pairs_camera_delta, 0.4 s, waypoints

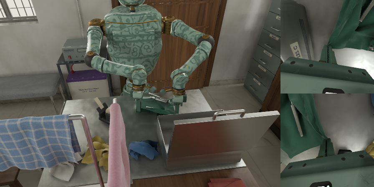R -8 87 1091, 0 91 40, -16 40 -90, 2. L 201 110 1063, 1 92 40, 16 -40 90, 3. Base. Camera 769, -3 -81 -59

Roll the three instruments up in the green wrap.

R: position x=+2 y=+45 z=-29 rotation rx=-7.1 ry=-8.2 rz=-4.9 grip=+2 | L: position x=+7 y=+19 z=-5 rotation rx=-6.9 ry=-8.0 rz=-5.0 grip=+1
